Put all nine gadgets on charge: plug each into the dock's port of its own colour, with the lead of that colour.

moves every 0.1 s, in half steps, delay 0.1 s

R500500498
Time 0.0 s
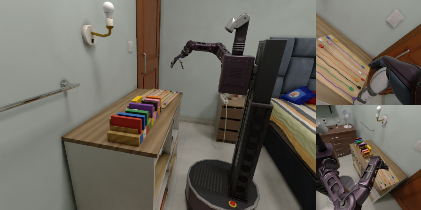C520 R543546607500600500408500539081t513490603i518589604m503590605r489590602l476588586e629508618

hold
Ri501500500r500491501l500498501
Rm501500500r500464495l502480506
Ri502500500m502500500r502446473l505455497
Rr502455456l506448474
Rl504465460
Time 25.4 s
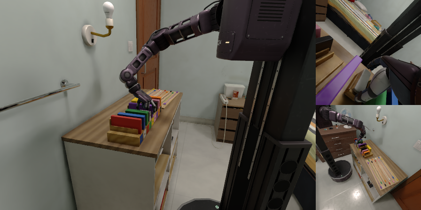C520 R486583454499600502597502476073t513497604i520582605m506583605r492534555l482533548e505496481

R500488498498500500500l500500501
hold
R502500498
R502498500t500505500i500496500m500497500l501500501
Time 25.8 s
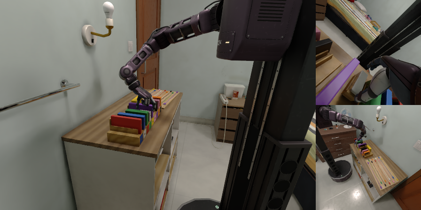C520 R486580454500600500597500476073t513496604i520582605m506583605r492534555l482533549e506494482

R504474500t500513500i500488500m500488500e495472505
R506444499i500488500e498448516
R513430505500500498500t500506500i500495500m500494500e509446527
R524432511m500499500
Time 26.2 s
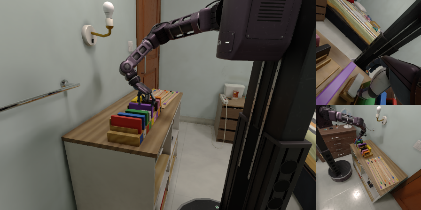C520 R487573454500600500597500476051t513507604i520571605m505572605r492534555l482533550e506489484

R532436516t500507500i500497500m500497499l500500499
R537438520t500502500i500498500m500497500l500499500e531450537
R539438519t500508500i499496500m500496500l500500499e533446536
R536438518t500498500i500499500m500499500l500500501
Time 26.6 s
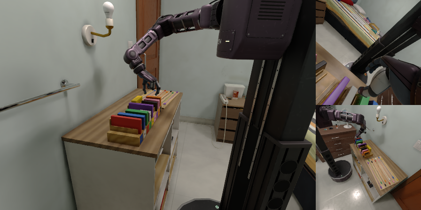C520 R494559459500600500597500477046t513511604i520570605m505570605r492534555l482533550e512478492

R539438519e545462535
R537440520i500501500m500501500e540452527
R526460513e524466515
R510484503e509486505
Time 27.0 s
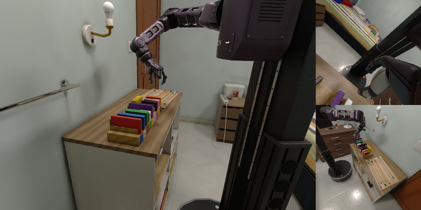C520 R501546463500600500597500476047t513510604i520569605m505569605r492534555l482533550e520468499

Re500498500
hold
hold
B499495493
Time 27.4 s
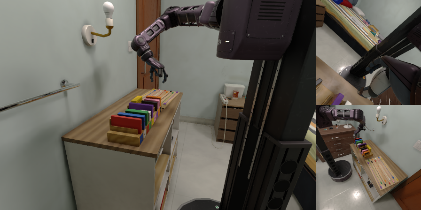C520 R502545463501600500597499477047t513509604i520569605m505569605r492534555l482533550e521467500

B496487478
B493477460
B491468446
B489463438
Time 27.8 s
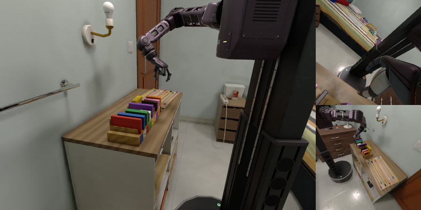C520 R509545476501600500595499468047t513509604i520569605m505569605r492534555l482533550e529467509

B488462436
B489466441
B492472453
B494481467
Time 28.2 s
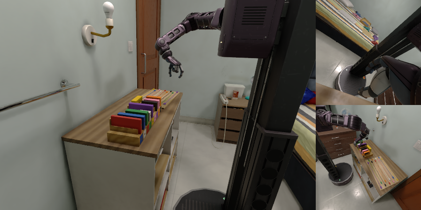C520 R531546506500600499587499451047t513509604i520569605m505569605r492534555l482533550e556467533

B497491484
hold
hold
hold
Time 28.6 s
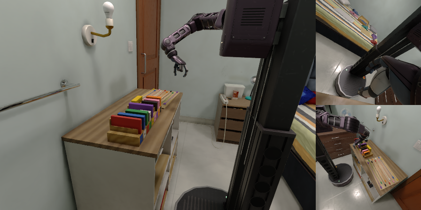C520 R536545511500600500585500448047t513509604i520569605m505569605r492534555l482533550e566467540

hold
hold
hold
hold
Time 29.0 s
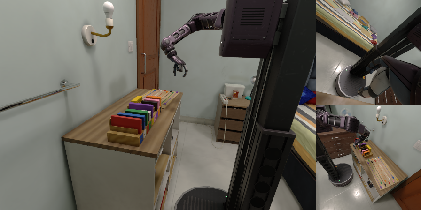C520 R536545511501600500585499448047t513509604i520569605m505569605r492534555l482533550e566467540

hold
hold
R500502498502502500500
R500506496506504499500e502508502
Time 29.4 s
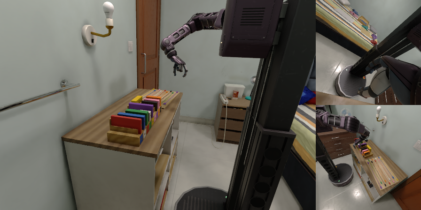C520 R536545511501600500585499448047t513509604i520569605m505569605r492534555l482533550e566467540

R497510492510506499500e500516502
R495514489516510500500e496520500
R494520487520514502500e494524499
R492524483523518503500e494532501
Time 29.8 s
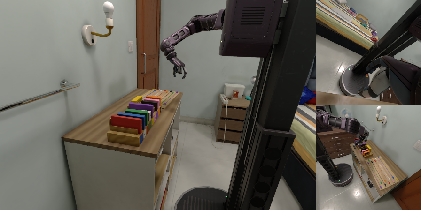C520 R535548510501600509582504443047t513509604i520569605m505569605r492534555l482533550e565470540

R489526479525524505500
R487528475527530507500
R484530472527538511500
R482530468526544515500
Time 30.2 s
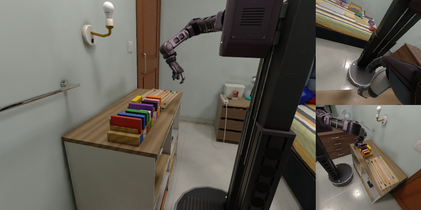C520 R532554506501596528569520430047t513509604i520569605m505569605r492534555l482533550e561474539

R482530466524552517500e518566502
R482528466521560520500e551622502
R482524470519568522500e550604498
R480520472515576522500e535570492
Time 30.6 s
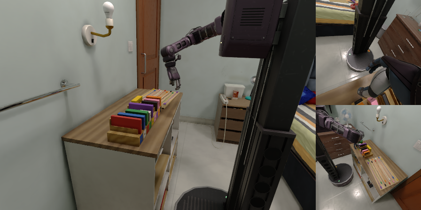C520 R528561499504590543532540414047t513509604i520569605m505569605r492534555l482533550e564488538

R476516471509580525500e537558491
R477514475505586526500e541554491
R476510483501588526500e545550490
R477504493497592527500e549546490
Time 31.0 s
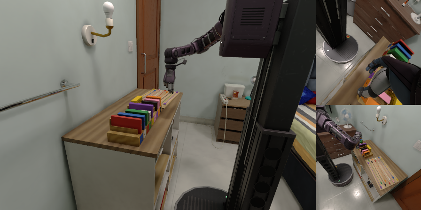C520 R523564494515589543470545416047t513509604i520569605m505569605r492534555l482533550e571502536

R478498501493590525500e551538490
R481496508491588525500e553532490
R482492516489584526500e553528490
R485488522487580526500e553522490
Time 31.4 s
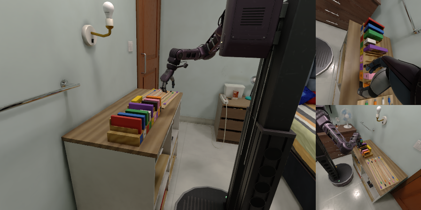C520 R519564494521595525417530453047t513509604i520569605m505569605r492534555l482533550e581511534

R487486528489572524500e549516492
R492486531489564524500e545512490
R493486529490554521500e541510493
R495486529492548519500e535506494
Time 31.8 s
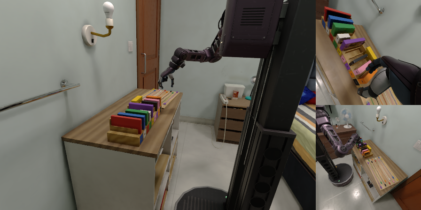C520 R516561501510599506401510504047t513509604i520569605m505569605r492534555l482533550e594515531

R497486525494538517500e528504495
R498488518495528513500
R499492512497518508500
hold
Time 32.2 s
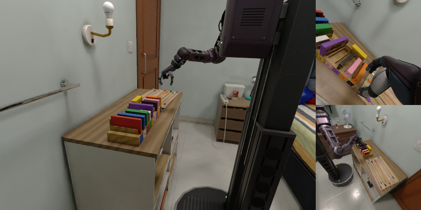C520 R515558506501600500403501525047t513509604i520569605m505569605r492534555l482533550e598516530

R500500500500502500500
hold
R498500498500500500500
hold
R500512496
R498542496
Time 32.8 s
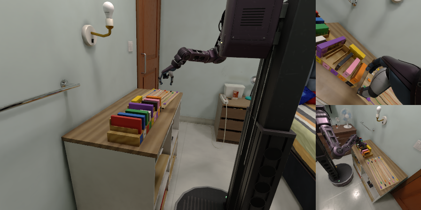C520 R515558506500600500404500527047t513509604i520569605m505569605r492534555l482533550e599516530

R498558496
R498542498
R500520498
hold
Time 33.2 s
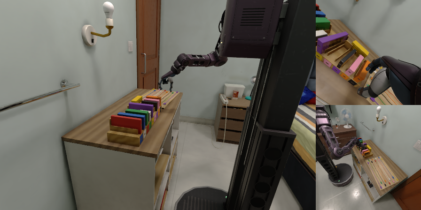C520 R515567506500600500404500527047t513509604i520569605m505569605r492534555l482533550e599520527

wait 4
R498498498
hold
hold
R457504493500500504500
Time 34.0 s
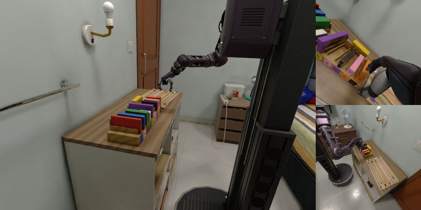C520 R515568506500600500404500527047t513509604i520569605m505569605r492534555l482533550e599521527

R414506486503500508500
R393508483503500508500
R395508483503500508500
R399508482503500510500
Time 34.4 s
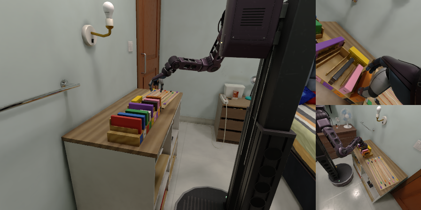C520 R497570504496600501404495527047t513509604i520569605m505569605r492534555l482533550e588528521

R401508484503500510500
R399508484503500510500
R406508485503500508500
R442504489
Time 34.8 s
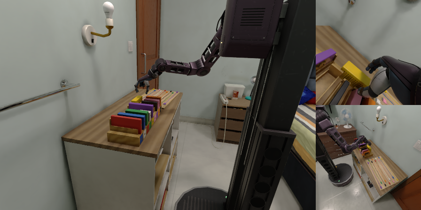C520 R475571500489599503404489527047t513509604i520569605m505569605r492534555l482533550e570534512

R481500494
hold
hold
R502498498500500502500
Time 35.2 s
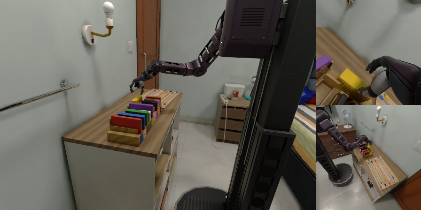C520 R470572500488599504404488527047t513509604i520569605m505569605r492534555l482533550e563534509

R500500498
hold
hold
hold
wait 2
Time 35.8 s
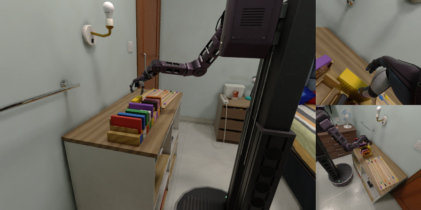C520 R470572500488599504404487527047t513509604i520569605m505569605r492534555l482533550e564534508

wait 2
R502516496
R503534496500500498500
R502536496
R500532496
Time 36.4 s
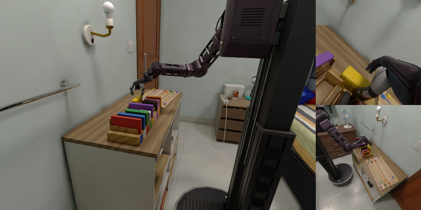C520 R471577500489599503404488527047t513509604i520569605m505569605r492534555l482533550e564535507

R500528498
R502522498
R502514498
R502508498
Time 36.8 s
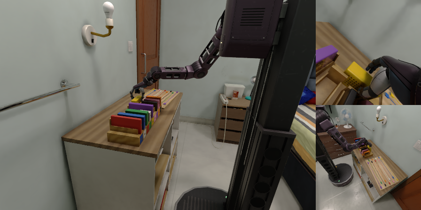C520 R470582499489599503404488527047t513509604i520569605m505569605r492534555l482533550e564536505

hold
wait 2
Rt500505500i500495500m500495500
hold
Ri500495500m500495500
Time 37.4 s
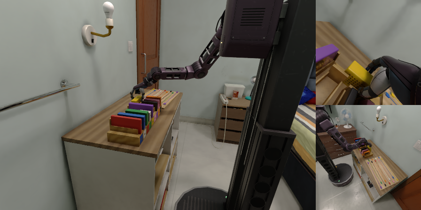C520 R471583499489599503404488527044t513511604i520567605m505567605r492534555l482533550e564536505

Rt500505500i500495500m500495500
Ri500495500m500495500
Rt500504500i500495500m500495500
Rt500504500i500494500m500501500
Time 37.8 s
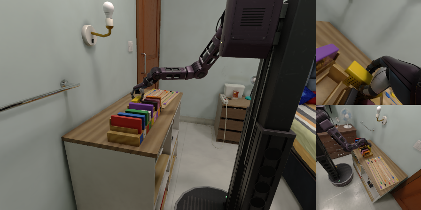C520 R470583499489599503404488527033t513516604i520562606m505562605r492534555l482533550e564536505

Rt499500500i500499500m500499500
Rt500507499i500497499m500496499r500500499l500500499
Rt501514497i499493498m500492498r500500498l500500498
Rt502518496i499491498m499491497l501500498
Rr500500497l501500498
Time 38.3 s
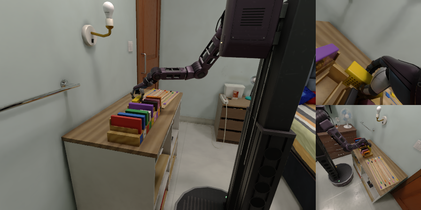C520 R471583499489599503404488527030t512517604i520560605m506560605r492534555l482533550e564537505

Rt502518496i499490498m499491497l501500498
Rr500500498
R500498498r500500498l500500498
Rr500500498l500500498
hold
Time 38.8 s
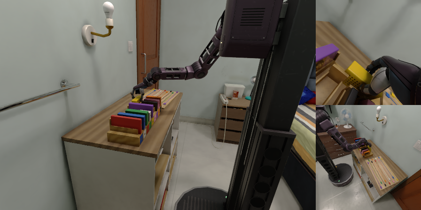C520 R470583499489599503404488527029t513518604i520559605m505559605r492533551l482533546e564536505

Rr500500498l500501498
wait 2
R502466498e500488516
R502432498r500501499l500501499
R502418498
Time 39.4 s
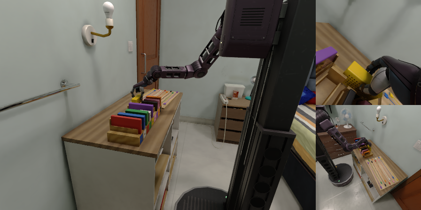C520 R470578499489599503404488527029t513517604i520559605m505559605r492533549l482534544e564536506

R502420496500498500500
R505434491500488500500
R510452487500478500500m500492498r500501499l500500499
R516470482500464500500
